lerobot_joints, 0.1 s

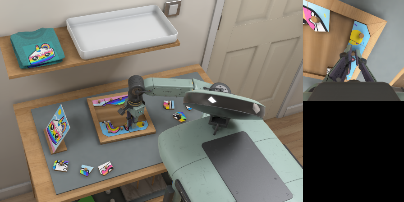R joints 51 98 -79 122 -77 94 -31, 616 79 49, 0 0 -100, -97 -24 0, 9. Torso joints 583. Base. Camera -505 615 1463, 62 -34 -71, -40 -91 9
{"j1.pos": 50.7, "j2.pos": 98.3, "j3.pos": -79.4, "j4.pos": 122.3, "j5.pos": -77.3, "j6.pos": 94.4, "j7.pos": -30.8, "grip.pos": 8, "t1.pos": 582.8, "forward.pos": 0.0, "left.pos": 0.0, "turn_left.pos": 0.0}

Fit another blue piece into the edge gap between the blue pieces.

{"j1.pos": 50.7, "j2.pos": 98.2, "j3.pos": -79.6, "j4.pos": 122.4, "j5.pos": -77.5, "j6.pos": 94.3, "j7.pos": -30.8, "grip.pos": 6, "t1.pos": 582.8, "forward.pos": 0.0, "left.pos": 0.1, "turn_left.pos": 0.0}
